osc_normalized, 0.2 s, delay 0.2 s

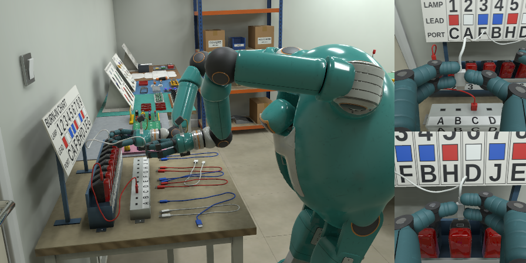R 679 -231 169, 100 0 2, 0 -100 3, 5, tips 0 -12 129, 12 8 130, -12 11 131. L 549 -38 190, 99 0 -10, -1 -100 -7, 7, tips 0 14 130, 12 -8 131, -12 -13 132. Base. Camera 521 1140 587, -11 -95 -29, -99 12 -4

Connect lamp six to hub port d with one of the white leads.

[0.000, 0.005, -0.024, 0.000, 0.000, 0.000, 0.99, 0.000, 0.000, 0.000, 0.000, 0.000, 0.000, 0.000, 0.000, 0.000, 0.000, 0.000, 0.000, 0.000, 0.000, 0.000, 1.00, 0.000, 0.000, 0.000, 0.000, 0.000, 0.000, 0.000, 0.000, 0.000, 0.000, 0.000, 0.000]
